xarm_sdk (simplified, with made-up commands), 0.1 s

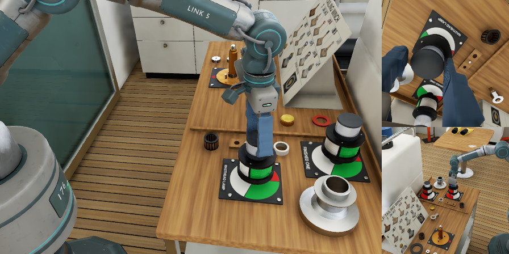R 695 -102 141, 0 -1 -100, 4 100 -1, 68. Camera 473 -624 634, 10 76 -64, 98 -19 -7
arm.set_servo_cartesian([694.9, -101.6, 141.3, -179.4, -0.2, 177.4])
arm.set_gripper_position(644)

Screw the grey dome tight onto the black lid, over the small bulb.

arm.set_servo_cartesian([679.5, -105.6, 141.1, -179.8, -0.6, 207.5])
